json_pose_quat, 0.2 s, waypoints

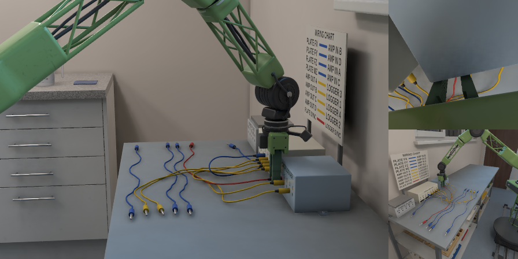R 941 -141 36, 0 0 -100, -57 -82 0, 24. Base. Camera -197 -1272 538, 59 77 -22, 79 -61 -1
{"arm": {"position": [0.941, -0.141, 0.036], "rotation": [0.001, -0.955, 0.297, 0.003], "gripper": 0.024}, "base": [0.000, 0.000, 0.000]}

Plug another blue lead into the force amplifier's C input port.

{"arm": {"position": [0.915, -0.135, 0.063], "rotation": [0.001, -0.930, 0.366, 0.003]}, "base": [0.000, 0.000, -0.001]}
